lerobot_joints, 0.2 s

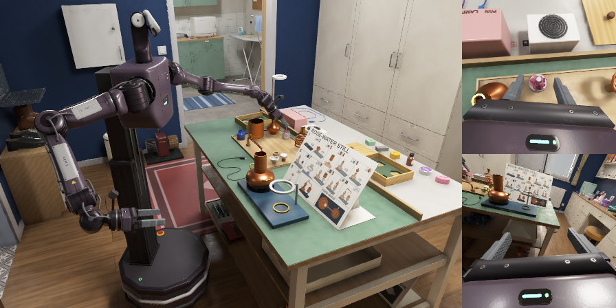R joints 97 140 -136 92 -3 66 -152, 227 -541 964, 90 40 -18, 44 -84 32, 110. L joints 47 48 -42 51 -37 -26 -106, 700 510 896, 61 19 -77, 29 -96 0, 57. Torso joints 782. Base. Camera 576 -1394 1634, -10 89 -45, 99 10 -3
{"right_j1.pos": 97.1, "right_j2.pos": 140.1, "right_j3.pos": -135.7, "right_j4.pos": 92.0, "right_j5.pos": -3.0, "right_j6.pos": 65.6, "right_j7.pos": -152.5, "right_grip.pos": 100, "left_j1.pos": 47.0, "left_j2.pos": 47.6, "left_j3.pos": -41.8, "left_j4.pos": 51.1, "left_j5.pos": -36.5, "left_j6.pos": -25.9, "left_j7.pos": -105.5, "left_grip.pos": 52, "t1.pos": 782.3, "forward.pos": 0.0, "left.pos": 0.0, "turn_left.pos": 0.0}

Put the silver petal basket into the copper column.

{"right_j1.pos": 97.1, "right_j2.pos": 140.1, "right_j3.pos": -135.7, "right_j4.pos": 92.0, "right_j5.pos": -3.0, "right_j6.pos": 65.7, "right_j7.pos": -152.5, "right_grip.pos": 100, "left_j1.pos": 48.7, "left_j2.pos": 44.8, "left_j3.pos": -43.1, "left_j4.pos": 45.5, "left_j5.pos": -34.5, "left_j6.pos": -24.0, "left_j7.pos": -108.2, "left_grip.pos": 41, "t1.pos": 782.3, "forward.pos": 0.0, "left.pos": 0.1, "turn_left.pos": 0.0}
